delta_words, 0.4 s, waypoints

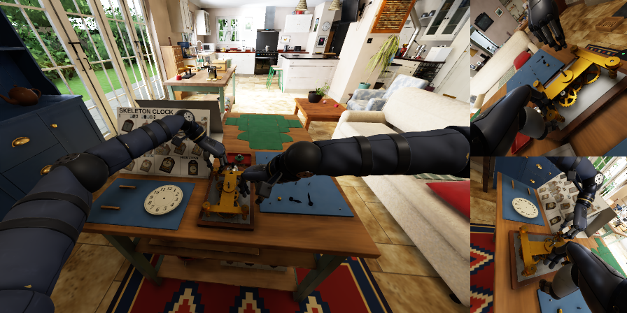R 52 387 313, 0 100 0, -70 0 71, 29, tips 15 25 124, 24 69 125, 6 68 125, -10 40 66, -21 39 60. L -78 422 483, 1 100 0, -98 0 22, 15, tips 16 -32 124, 24 -63 125, 5 -60 125, -10 -43 56, -22 -42 51. Base. Camera 505, 0 60 80, 100 0 0

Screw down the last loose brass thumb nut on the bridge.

R right 1 open 1t500500500i500500500m500500500r500500500l500500500 L right 1 up 1 near 2 tipnear 1 cw 14 close 15t493483494i499511497m501505498r500500500l500500500 B500500500
